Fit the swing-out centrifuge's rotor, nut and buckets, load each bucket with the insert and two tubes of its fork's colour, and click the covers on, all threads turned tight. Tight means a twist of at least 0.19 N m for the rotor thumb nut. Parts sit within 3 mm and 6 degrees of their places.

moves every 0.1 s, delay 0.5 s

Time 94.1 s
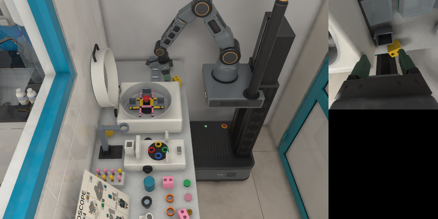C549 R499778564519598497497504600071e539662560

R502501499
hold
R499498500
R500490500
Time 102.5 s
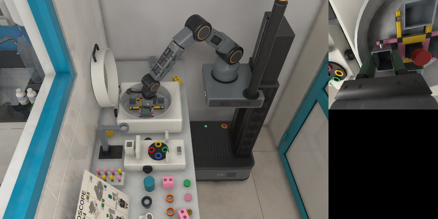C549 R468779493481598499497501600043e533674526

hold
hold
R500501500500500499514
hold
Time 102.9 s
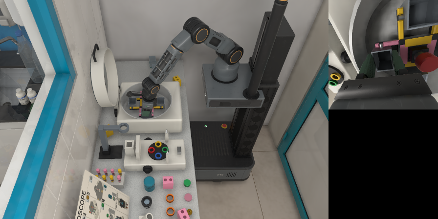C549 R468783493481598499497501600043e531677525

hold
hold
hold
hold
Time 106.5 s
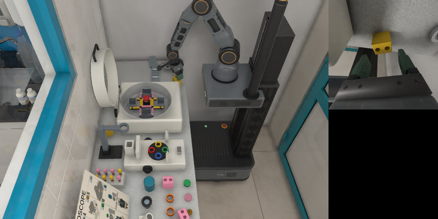C549 R515787575518598508460500592069e541662564

R499515501500500499468
R500514500
R501511500
R500506500
hold
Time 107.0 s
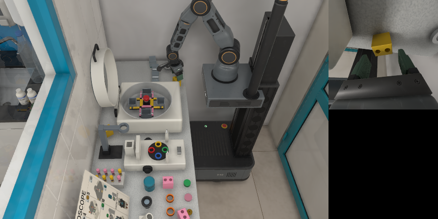C549 R515790575519598508460500592069e537664565

hold
R500500500500500500490
R500500500500500500490
hold
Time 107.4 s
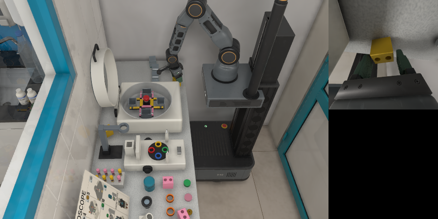C549 R514796575519598508460500592052e533668565

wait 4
R500491500
R500481500
R500469500
R500459499
R497450494500501500500
R494446487500503500500
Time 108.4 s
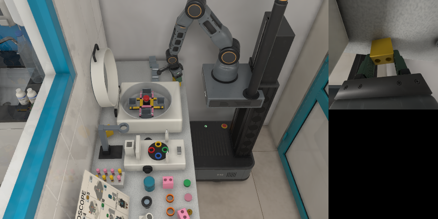C549 R514796575519598508460500592049e534667565

R489450474500505500500
R485459463500507500500
R482472453500508500500
R480482447500509500500
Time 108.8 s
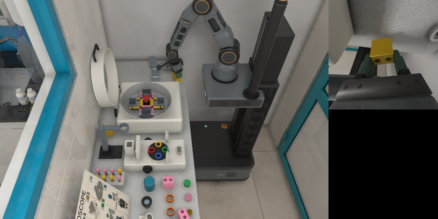C549 R514778574519598508461500592049e548657562

R478489444499510500500
R477492443499511500500
R477494443500511500500
R478496443500510500500
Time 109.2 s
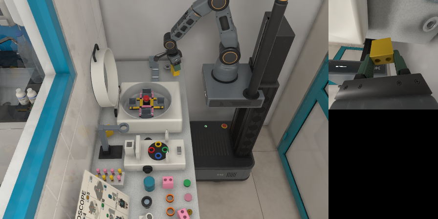C549 R508760560519598507469499595049e559653556

R480502446499510500500
R482510451499509500500
R486519464500507500500
R491524477500504500500
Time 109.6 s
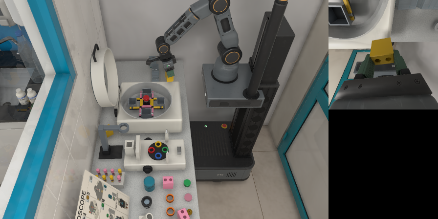C549 R500756539520598504482499598049e553655549

R495523489
R498517496
R500509499
hold
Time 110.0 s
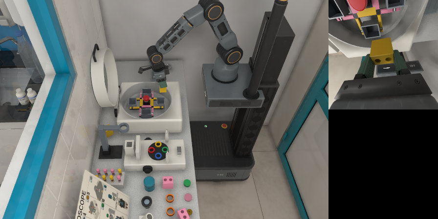C549 R491758518521598502495500600049e544661541

hold
hold
R501502500499501500500
R501505500
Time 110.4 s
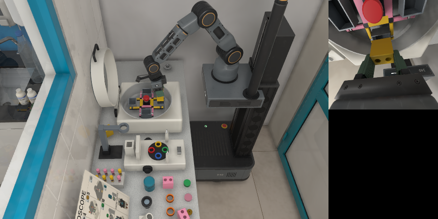C549 R489766514521598501497500600049e540664538

R501507501
R501508500500500499500
R501509500
R500511500
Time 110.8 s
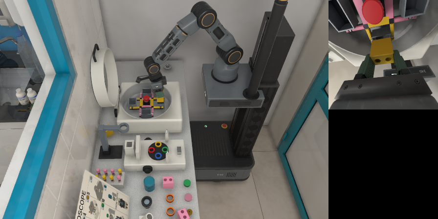C549 R490767514521598500498500600049e540664538

R500514500
R500515500
R500514500
R500513501
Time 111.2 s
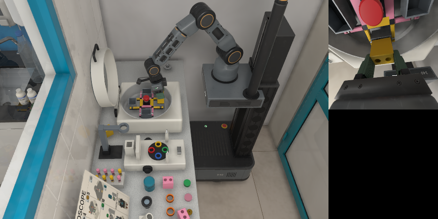C549 R490770514522598500498501600049e538666538

R500510500
R500508500
hold
hold
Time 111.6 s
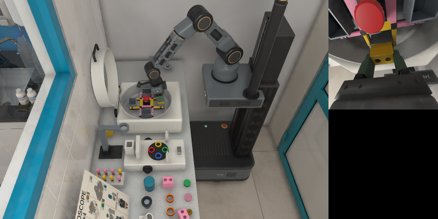C549 R490776514522598500498501600049e535668536

hold
hold
R500500500500500500512
hold
